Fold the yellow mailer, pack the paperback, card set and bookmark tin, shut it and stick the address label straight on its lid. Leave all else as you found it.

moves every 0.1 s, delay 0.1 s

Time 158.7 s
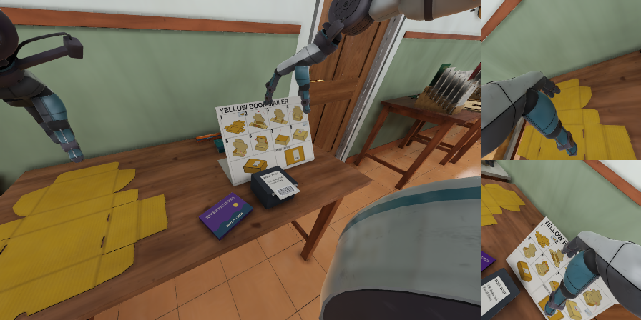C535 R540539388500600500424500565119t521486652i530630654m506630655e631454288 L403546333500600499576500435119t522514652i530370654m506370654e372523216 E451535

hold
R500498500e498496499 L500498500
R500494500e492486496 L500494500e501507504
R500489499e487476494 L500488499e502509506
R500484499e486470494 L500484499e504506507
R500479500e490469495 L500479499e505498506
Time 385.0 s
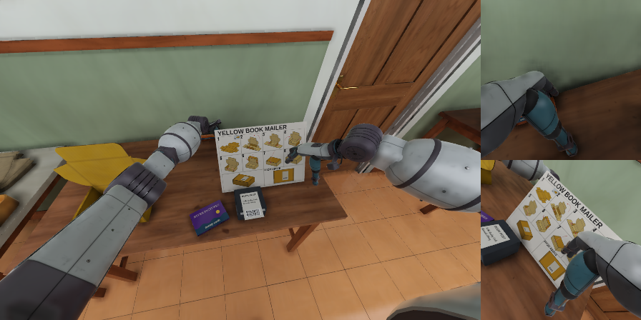C546 R565629357500600500445500583119t521486652i530629654m506630655e667573260 L471665453537593506517500401083t521514652i522374654m509446593e429596313 E491547

L480481496498501509500e479491500
L473489496497501515500e484486503
L467495497497501520500
L467498497497501520500
L471504498497501517500
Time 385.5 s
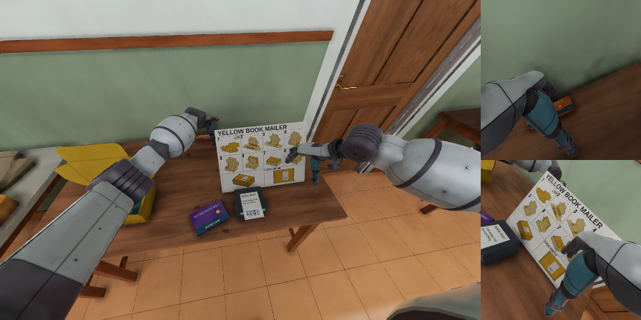C546 R565629357500600500445500583119t521486652i530629654m506630655e667573260 L456659451512599502516500401083t521514652i522374654m509446593e421591314 E491547

L478510498497500513500
L488514499498500508500
L496515500
L500511501
hold
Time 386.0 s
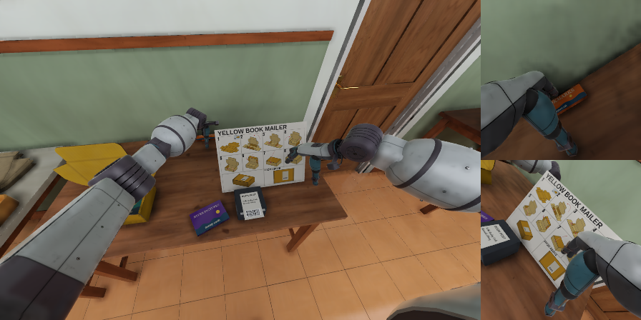C546 R565629357500600500445500583119t521486652i530629654m506630655e667573260 L450665451500600499515499401083t521514652i522374654m509446593e424590315 E491547

hold
hold
hold
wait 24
L500501500t500495501i500501500
L500502500t500492502i500504501
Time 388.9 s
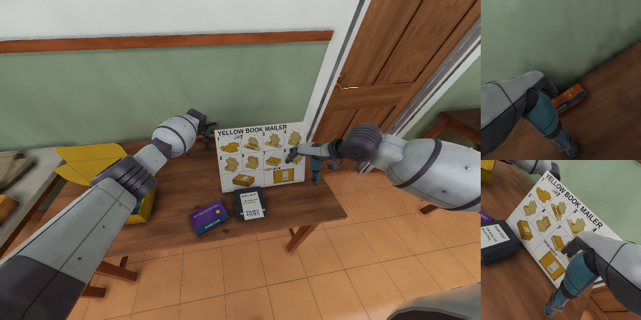C546 R565629357500600500445500583119t521486652i530629654m506630655e667573260 L450666451500600500515500401082t521513652i522375654m509446593e424590315 E491547

Lt500491501i500505500
Li500499500
Lt500496500i500496499
Lt500496500
Lt500495500
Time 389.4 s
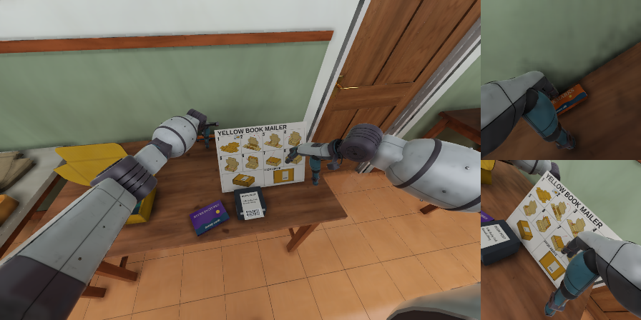C546 R565629357500600500445500583119t521486652i530629654m506630655e667573261 L450666451500600500515500401072t521504653i522377655m509446593e424590315 E491547

Lt500495500
Lt500494500
Lt500494500
Lt500493500
L500501500t500493500
L500500500t500493500
L500499500t500493500
Lt500493500
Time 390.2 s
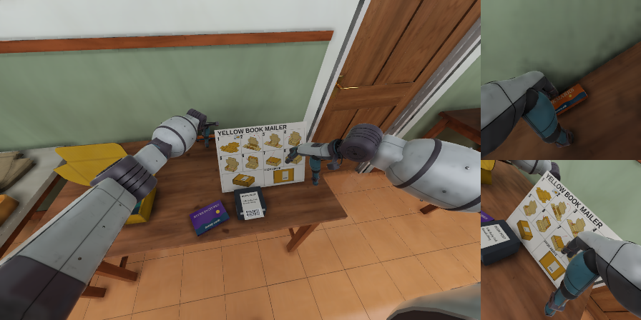C546 R565629357500600500445500583119t521486652i530629654m506630655e667573260 L450665451500600499515499401063t521494653i522376655m509446593e424590315 E491547

Lt500494500
Lt500495500
Lt500495500
Lt500496500
Lt500496500
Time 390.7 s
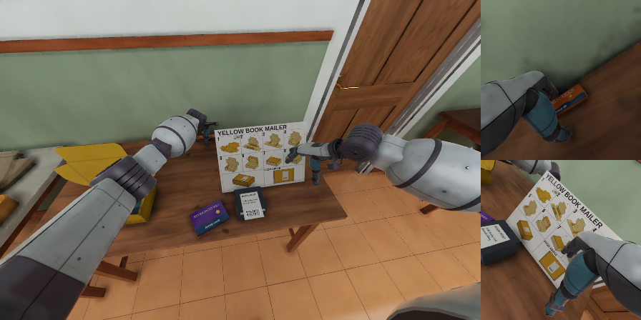C546 R565629357500600500445500583119t521486652i530629654m506630655e667573260 L450665451500600499515500401055t521486653i522376655m509446593e424590315 E491547

hold
hold
Lt500498500
Lt500498500
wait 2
Lt500498500
hold
Lt500503500
Lt500497500i500506501m500500499
Lt500490500i500513503m500500496
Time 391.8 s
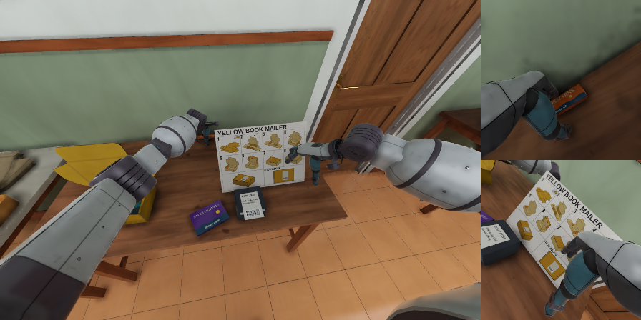C546 R565629357500600500445500583119t521486652i530629654m506630655e667573260 L450665451500600499515500401051t521483653i522378655m509446593e424590315 E491547

Lt501484498i500518503
Lt501486498i500513501m500500496
Lt501490498i501510500m500500496
Lt500494499i501508499m500500496
Lt500495500i501507499m500500496
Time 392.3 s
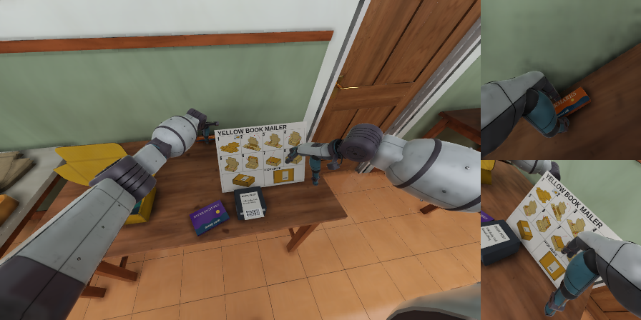C546 R565629357500600500445500583119t521486652i530629654m506630655e667573261 L450665451500600500515500401024t523465651i522396657m509446586e424590315 E491547

Lt500495500i501507499m500500496
Lt500494499i500508499m500500496
Lt501493499i501509499m500500496
Lt501492498i501510498
Lt501490498i501511498m500499498
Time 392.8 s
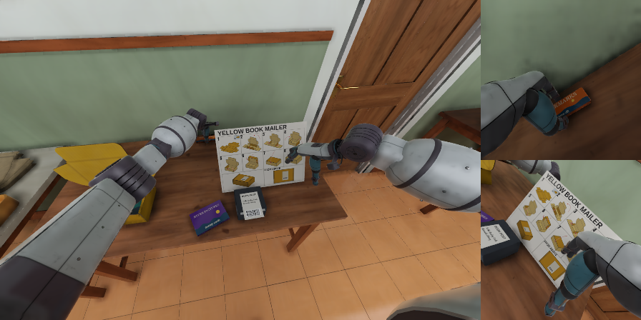C546 R565629357500600500445500583119t521486652i530629654m506630655e667573261 L450665451500600500515500401020t522463651i522399656m509446580e424590315 E491547

Lt501488498i501513498m500499498
Lt501487498i501515499
hold
Lt500486497i501516499
Lt500488497i501514499
Lt500495499i500506500
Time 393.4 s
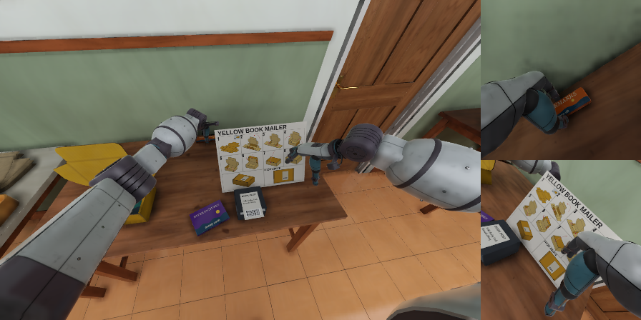C546 R565629357500600500445500583119t521486652i530629654m506630655e667573261 L450665451500600500515500401020t522462652i522399655m509445578e424590315 E491547

Lt501500500i501500500
Lt500501500i500499500
Lt500501500
Lt500501500i500499500
Lt500502500i500498500
Lt500509500i500493500m500501503
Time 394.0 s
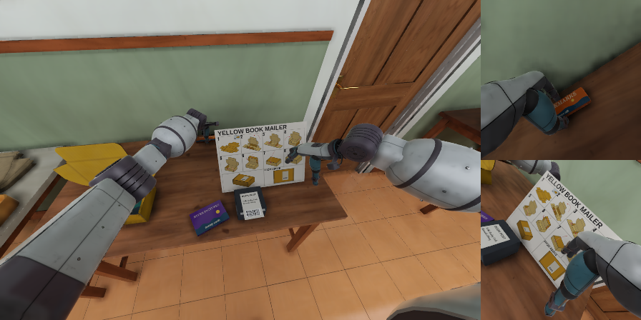C546 R565629357500600500445500583119t521486652i530629654m506630655e667573261 L450665451500600500515500401023t522464652i522397655m509445578e424590315 E491547

Lt500516501i500493500m500500507
Lt500517501i500493500m500499509
Lt499513500i499496499m500500508
L500500502501500500500t499510500i499500499m500500507
L500500504503500500500t499507500i499503500m500501505
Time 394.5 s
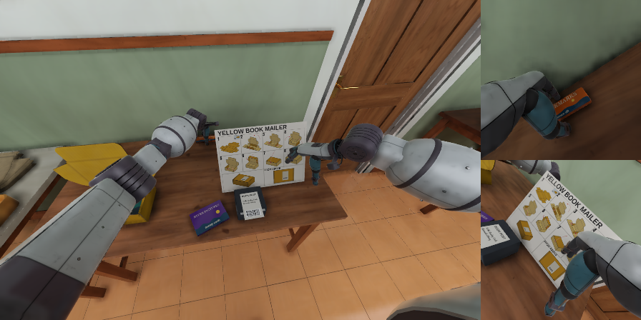C546 R565629357500600500445500583119t521486652i530629654m506630655e667573260 L450665451500600500515500401044t522481653i521389655m509445588e424590315 E491547

L500500504i500504500
L499502502t500502500i500504500m500500502
L499503501i500504500
Li500503500
Lt500499500i501503500
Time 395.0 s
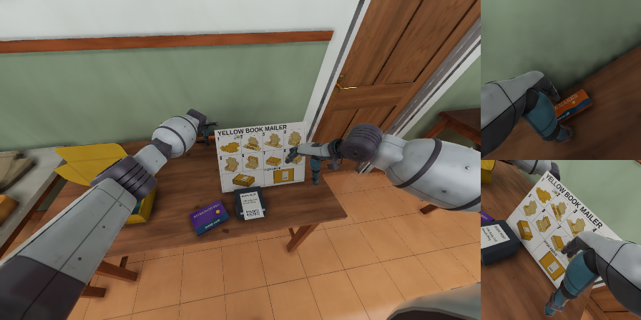C546 R565629357500600500445500583119t521486652i530629654m506630655e667573261 L449665452500600502515502401047t521488653i521394654m509445593e424590316 E491547

Lt500498500i501503500
Lt500497500i500503500
Li500503500
L500503502500500500500
L500503503498500500500t500495500i500505500
L501503504497500500500i500505500
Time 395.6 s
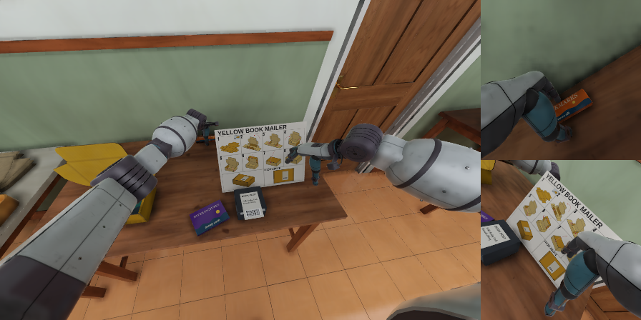C546 R565629357500600500445500583119t521486652i530629654m506630655e667573261 L449665453500600501515501401045t522487653i522399654m509445593e426589317 E491547

Lt500495500i500505500
L501503501499500500500t500496500i501505500
L500503499499500500500t500496500i501505500
Lt500496500
Lt500496500
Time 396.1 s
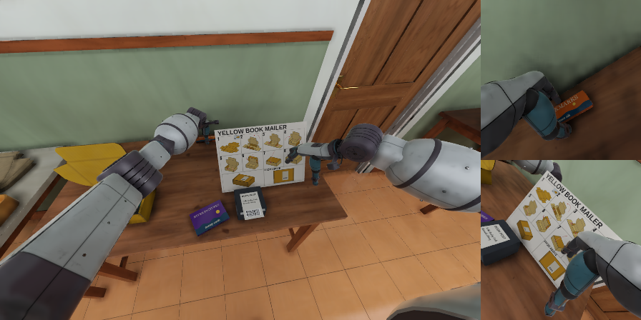C546 R565629357500600500445500583119t521486652i530629654m506630655e667573261 L450665453500600499516499401035t522480653i521404654m509445593e429588318 E491547

Lt500496500i500505500
hold
Lt500497500
Lt500497500i501505500
Lt500497500
Lt500497500i501505500
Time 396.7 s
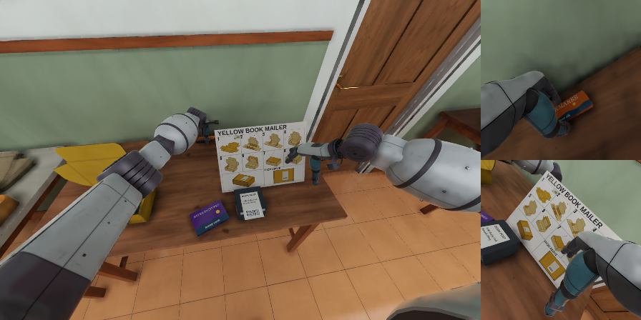C546 R565629357500600500445500583119t521486652i530629654m506630655e667573261 L450665453500600499516499401027t521474653i522407655m509445593e428588318 E491547

Lt500501500i500505500
Lt500497499m500500499
L500502499t501490498i502512498m500500496
L500500499t501482497i502518497
L501496498i502517496m500500496
L501491497t501483497i502518497m500500496
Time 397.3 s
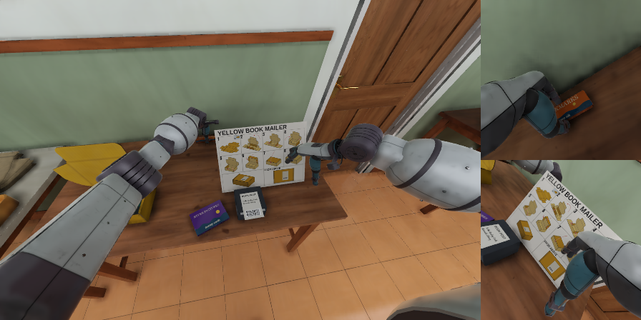C546 R565629357500600500445500583119t521486652i530629654m506630655e667573260 L450664453500600498516498401024t521472653i522409655m509445589e428588317 E491547

L500485495m500500496
L499481490m500500496
L499478485m500500496e469501490
L499477482
L499482487m500500496
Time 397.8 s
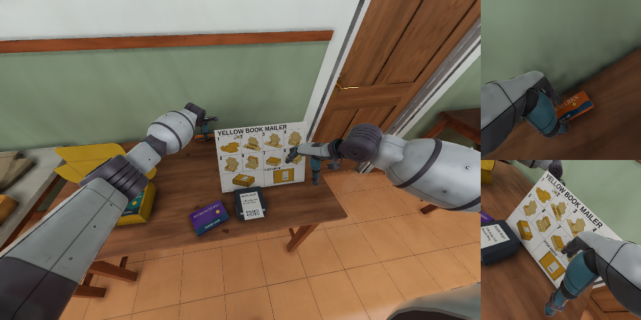C546 R565629357500600500445500583119t521486652i530629654m506630655e667573260 L449655447500600499516499401024t521472653i522410655m509445583e416589313 E491547

hold
L501499499
Lm500499498
hold
L499495495
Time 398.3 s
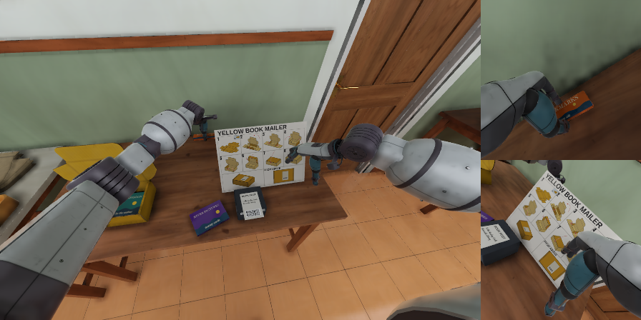C546 R565629357500600500445500583119t521486652i530629654m506630655e667573260 L449653446500600498515498401025t521472653i522410655m509444579e413589312 E491547

L497485481
L495474467
L494466455e452502474
L494463449e451499473
L493464446e453497471
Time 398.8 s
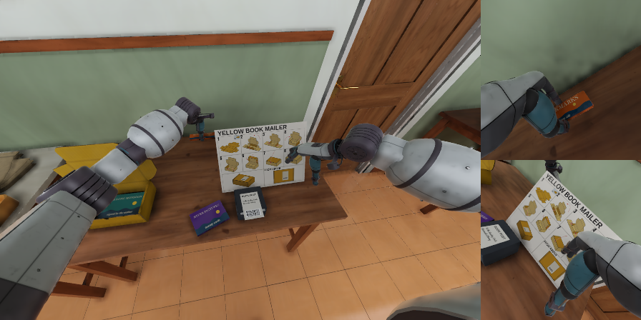C546 R565629357499600500445500583119t521486652i530629654m506630655e667573260 L448640430500600499516499401025t521472653i522410655m509444579e395590303 E491547

L493470443e456499470
L494473440e459499468
L494479438e461500467
L493485436e463500465
L493492435e465500463
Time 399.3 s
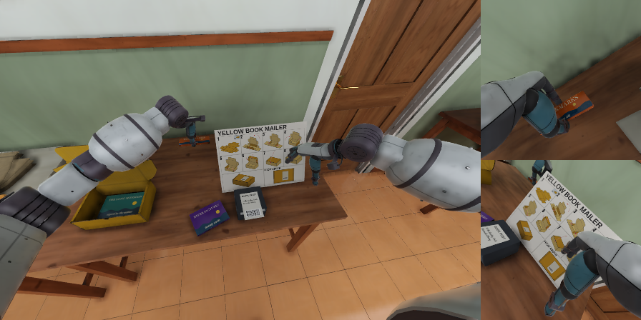C546 R565629357499600500445500583119t521486652i530629654m506630655e667573260 L444628400500600500516499401025t521472653i522410655m509444579e374590285 E491547

L493498434e467500461
L494502434e469500460
L494505434e471499459
L494503436e473496459
L492502440e474494460
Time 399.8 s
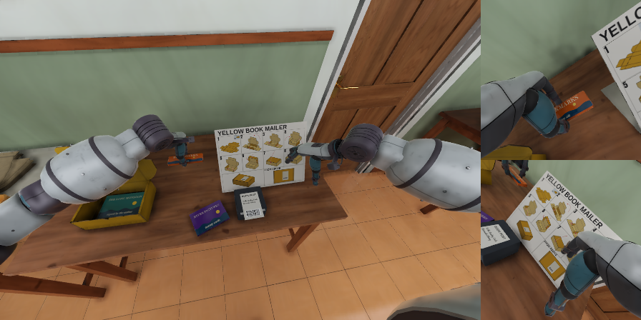C546 R565629357499600500445500583119t521486652i530629654m506630655e667573260 L441628367500600499516499401025t521472653i522410655m509444579e358590265 E491547

L492502444e477492463
L492501451499501500500e479490466
L492498458e481488469
L492499464499502500500e484488472
L494499472e488490478
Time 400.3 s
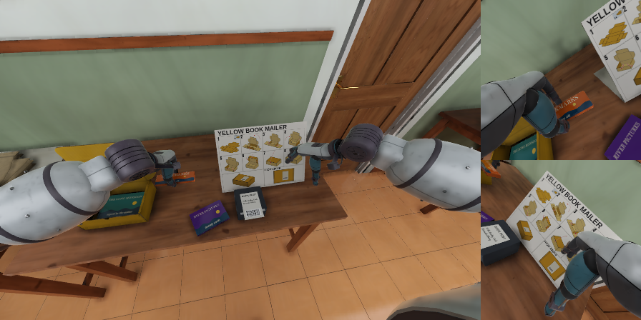C546 R565629357499600500445500583119t521486652i530629654m506630655e667573260 L437628343500600499514499401025t521472653i522410655m509444579e348585247 E491547

L497499486e494493490
L499500496e499498498
hold
L500500500499500500500
hold
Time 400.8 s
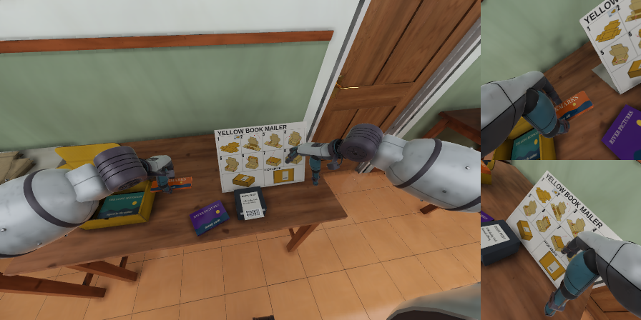C546 R565629357500600500445500583119t521486652i530629654m506630655e667573260 L436628339500600498514498401025t521472653i522410655m509444579e346584244 E491547

hold
hold
B499503500
B498507500
B497510500
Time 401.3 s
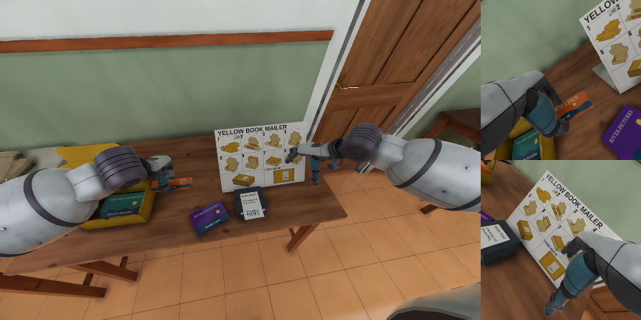C547 R565629357499600500445500583119t521486652i530629654m506630655e666573260 L436627339500600498514498401025t521472653i522410655m509444579e345584244 E491547

B497513500
B496516500
B495519499
B494522499
B494524499
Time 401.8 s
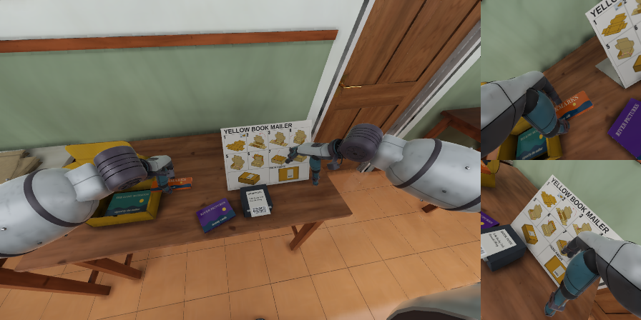C546 R565629357500600500445500583119t521486652i530629654m506630655e667573260 L436628339500600498514498401025t521472653i522410655m509444579e346584244 E491547

B493527500
B492529500
B491532500
B491534499
B491535499
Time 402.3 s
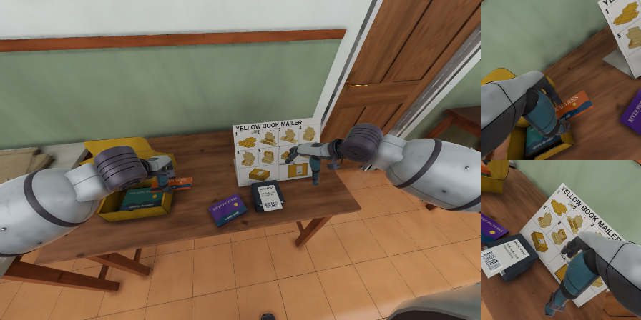C546 R565629357500600500445500583119t521486652i530629654m506630655e667573260 L436627339500600498514498401025t521472653i522410655m509444579e346584244 E491547

B491537499
B490538500
B489540500
B489541500
B489542499
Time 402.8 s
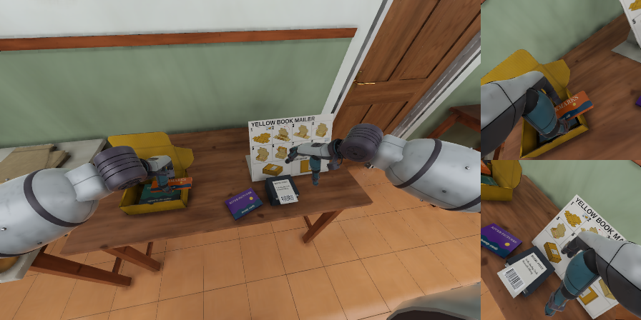C546 R565629357500600500445500583119t521486652i530629654m506630655e667573260 L436628339500600498514498401025t521472653i522410655m509444579e346584244 E491547

B489543499
L500500501 B489543499
B489543499
B489542499
B489542499
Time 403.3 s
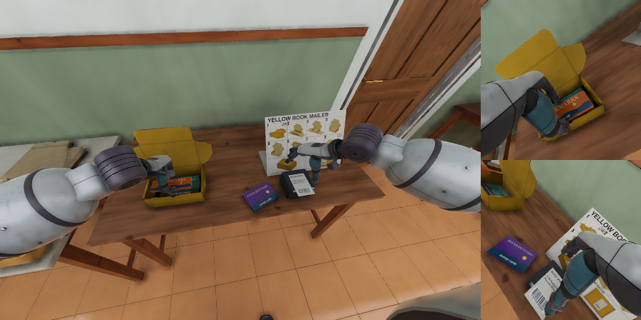C546 R565629357500600500445500583119t521486652i530629654m506630655e667573260 L436628339501600498514498401025t521472653i522410655m509444579e346584244 E491547

Lt502483496i502517496 B489542500
B489542500
B489540499
B490539499
B490537499
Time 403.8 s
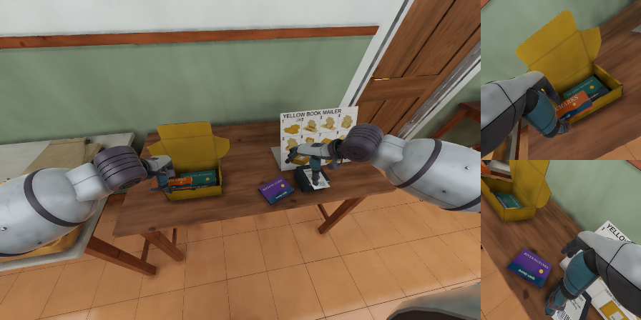C546 R565629357500600500445500583119t521486652i530629654m506630655e667573261 L436628339501600498514498401025t522472653i522410655m509444579e347584245 E491547

B490536500
B491534499
B492532500
B492529499
B493527500
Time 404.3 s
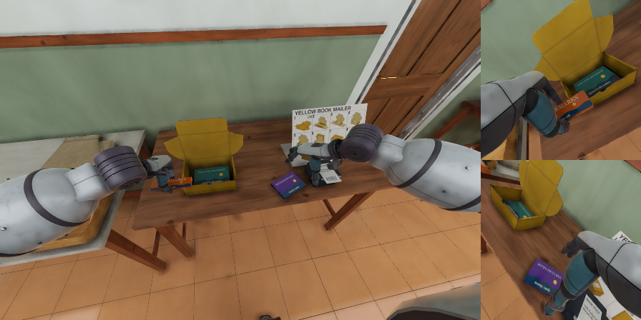C546 R565629357500600500445500583119t521486652i530629654m506630655e667573260 L436628339501600498514498401025t522472653i522410655m509444579e347584245 E491547

B494525499
B494522500
B495519500
B495516500
B496514500
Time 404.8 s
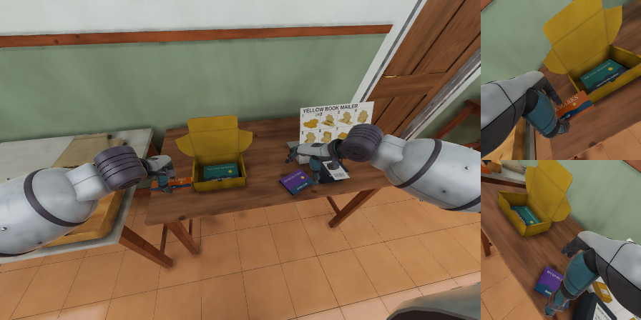C546 R565629357500600500445500583119t521486652i530629654m506630655e667573261 L436628339501600498514498401025t522472653i522410655m509444579e347584245 E491547

B497511500
B499507500
B499504499
hold
hold
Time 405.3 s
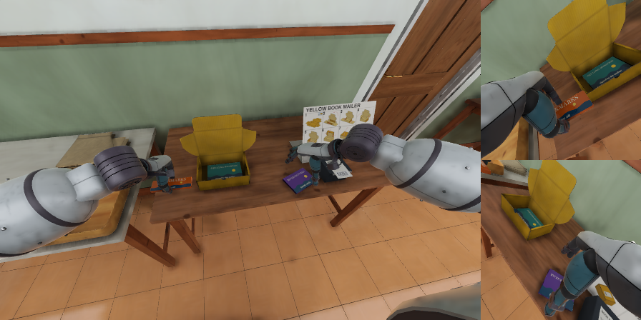C546 R565629357500600500445500583119t521486652i530629654m506630655e667573260 L436628339501600498514498401025t522472653i522410655m509444579e346584244 E491547

hold
hold
hold
hold
Ri498501500m500486501
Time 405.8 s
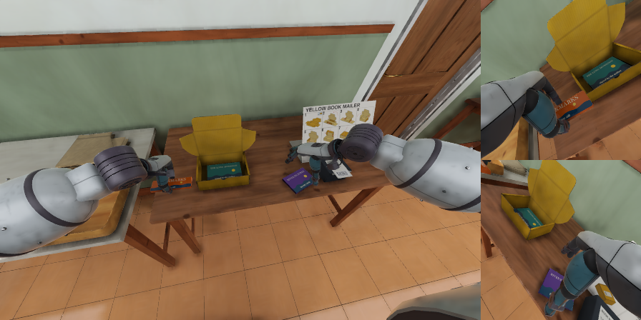C546 R565629357500600500445500583119t521486652i530629654m506630655e667573260 L436628339501600498514498401025t522472653i522410655m509444579e346584245 E491547

Ri495501499m500452487
Ri493500499m502431459
Ri494500499m503443442
Ri496500500m503472453
hold
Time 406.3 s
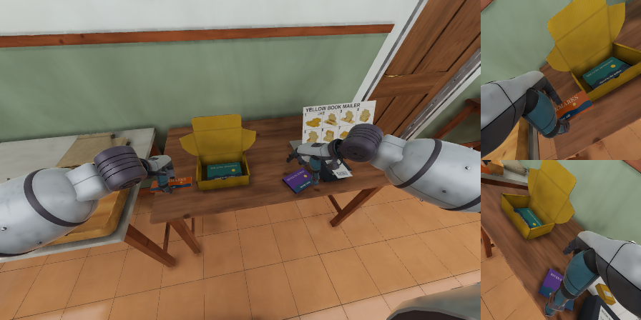C546 R565629357500600500445500583086t521486652i522629653m508556601e667573260 L436627339501600498514498401025t522472653i522410655m509444579e346584245 E491547

Rm500498492
Rm500500497
hold
R503507504t501502501i500498501
R510520513
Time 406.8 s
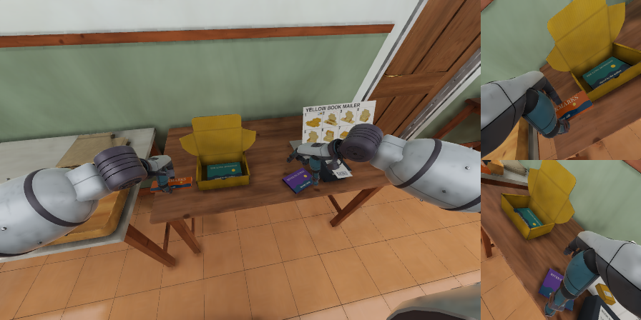C546 R566630358500600500445500583085t521486652i522629653m509555593e667573260 L436627339501600498514498401025t522472653i522410655m509444579e346584245 E491547

R516534522499501499500
R520542527499502499500t500501500
R520544528
R518543524500501499500
R514540518500501499500
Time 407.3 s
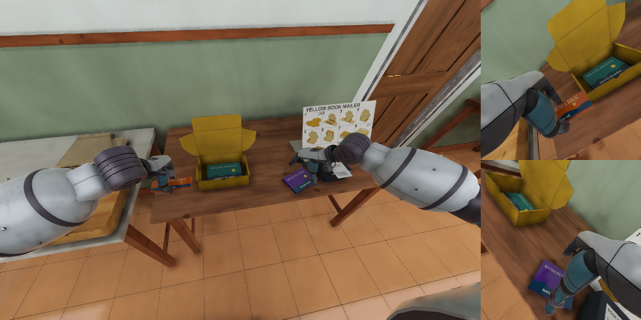C546 R574649370500600498446502584082t522488652i522626654m509555593e662584262 L436627339500600498514498401025t522472653i522410655m509444579e346584244 E491547

R509536511
R505532506
R501527502
R501519501
R500509500
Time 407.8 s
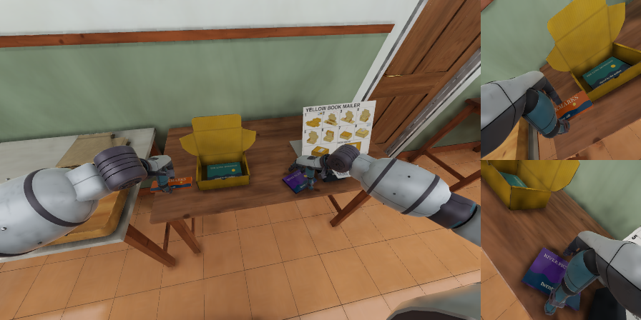C546 R577664373501600498447502585081t522488652i522626654m509555593e659592262 L436627339500600498514498401025t522472653i522410655m509444579e346584245 E491547

hold
hold
hold
R500500500
hold
hold
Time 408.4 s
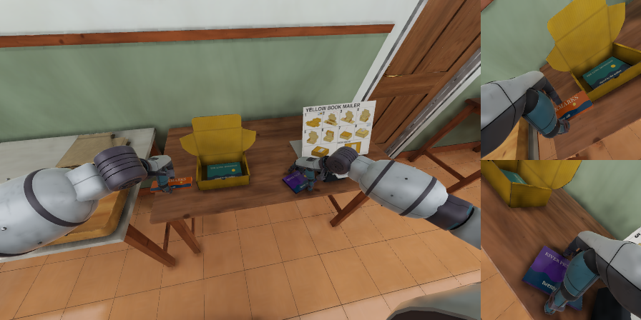C546 R577665373501600498447502585082t521488652i522626654m509555593e659592262 L436628339500600498514498401025t522472653i522410655m509444579e346584245 E491547

hold
R500499501
hold
R500500500
hold
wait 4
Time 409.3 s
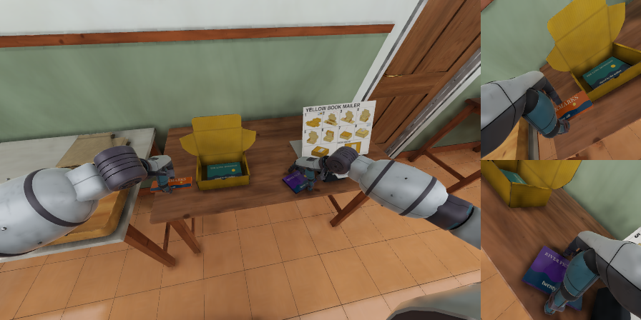C546 R577665373501600498447502585082t522488652i522626654m509555593e659592262 L436627339500600498514498401025t522472653i522410655m509444579e346584245 E491547

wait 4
R501500500t500507501i500497501
Rt500509501i500495501
R501500501
Rt500506500i500496500
Rt500505500i500496499
Rt500505500
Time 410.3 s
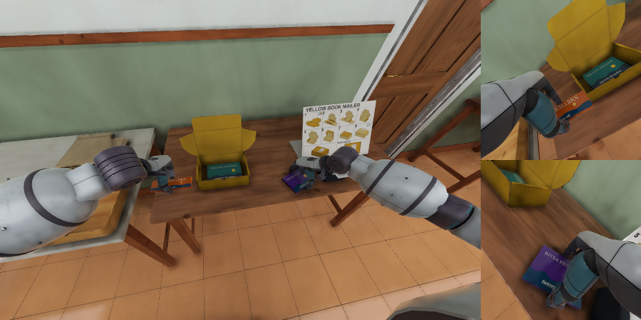C546 R577665374501600498447502585067t522499653i522619655m509555593e659592262 L436627339500600498514498401025t522472653i522410655m509444579e346584245 E491547

Rt499506500i499496500
Rt500505501
Rt500511501i500489502m500500497
Rt501517501i501481502m500499496
Rt501518501i502481502
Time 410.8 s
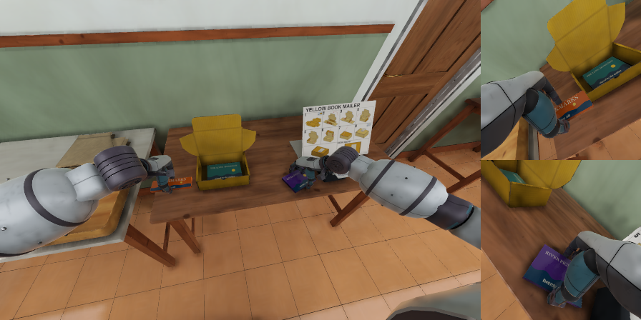C546 R577665374501600498447502585063t521502653i521617655m509555590e659592262 L436627339500600498514498401025t522472653i522410655m509444579e346584245 E491547

Rt501519500i502481501m500500496
R500499499t500519500m500500496
R500496499m500500496
R500492500m500500496
R500483501
